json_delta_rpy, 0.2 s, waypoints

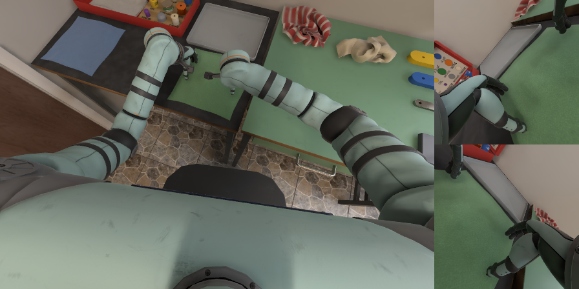R 514 2 26, 0 0 -100, 98 -22 1, 70, tips 13 -2 104, 18 80 105, 4 80 105. L 557 182 26, 1 0 -100, -98 21 -1, 70, tips 12 2 104, 18 -80 106, 3 -80 105. Base. Head 8 66. Camera 109 9 548, 29 6 -95, 14 -99 -2

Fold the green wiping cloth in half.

{"right": {"position": {"x": 0.1, "y": 0.4, "z": -8.3}, "rotation": {"roll": 0.1, "pitch": 0.0, "yaw": 0.1}, "grip": 0.87, "thumb": {"thumb_x": 0.1, "thumb_y": -0.2, "thumb_z": 0.0}, "index": {"index_x": 0.0, "index_y": 0.0, "index_z": 0.1}, "middle": {"middle_x": 0.0, "middle_y": -0.4, "middle_z": 0.5}}, "left": {"position": {"x": 0.2, "y": -0.2, "z": -7.1}, "rotation": {"roll": -0.1, "pitch": -0.1, "yaw": 0.0}, "thumb": {"thumb_x": 0.3, "thumb_y": -0.4, "thumb_z": -0.2}, "index": {"index_x": 0.0, "index_y": -0.2, "index_z": 0.0}, "middle": {"middle_x": 0.0, "middle_y": -0.2, "middle_z": 0.0}}, "base": {"forward": 0.0, "left": -0.2, "turn_left": 0.0}}
